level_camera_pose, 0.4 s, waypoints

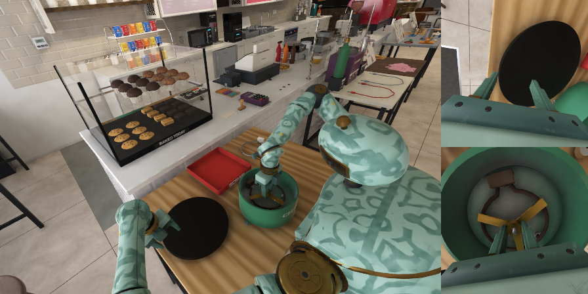R 139 651 558, 0 100 0, 72 0 69, 29. L -239 662 386, 22 95 22, 68 -31 66, 69. Base. Camera 730, -5 59 80, 100 8 0
R535663389500600500572500569029 L440666346522595522568469566069 B500500500

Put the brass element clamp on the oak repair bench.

R535653390500600500572500569000
